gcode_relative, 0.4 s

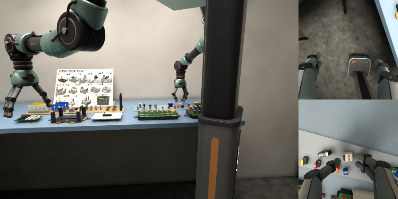R 244 -601 54, 1 -1 -100, -63 -78 0, 35, tips 0 -27 145, 12 25 147, -12 25 147. L 545 237 155, 0 0 -100, 0 -100 0, 126, tips 0 75 145, 12 -74 147, -12 -74 147. Base. Camera -186 606 334, 48 -85 -21, -87 -49 -1

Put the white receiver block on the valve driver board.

T1 G91 G1 X-1.0 Y3.3 Z-8.1 A0.1 B0.1 C-1.0 S34.8
